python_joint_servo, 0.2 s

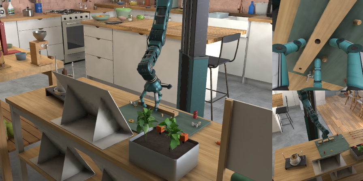R joints -57 30 42 16 -107 24, 266 333 30, 1 2 -100, 84 54 2, 68, tips 0 -42 152, 37 21 152, -36 21 152. Torso joints 840. Base. Camera 778 1880 713, -24 -91 -34, -97 26 0
arm.servo_j([-0.988, 0.526, 0.728, 0.274, -1.875, 0.412])
arm.gripper.move(0.068)
arm.move_thumb(0.000, -0.042, 0.152)
arm.move_index(0.037, 0.021, 0.152)
arm.move_middle(-0.036, 0.021, 0.152)
torso.move(0.840)
base.move(0.000, 0.000, 0.000)

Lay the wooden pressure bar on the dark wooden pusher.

arm.servo_j([-0.991, 0.556, 0.657, 0.269, -1.852, 0.409])
arm.gripper.move(0.067)
arm.move_thumb(0.000, -0.043, 0.152)
arm.move_index(0.036, 0.021, 0.152)
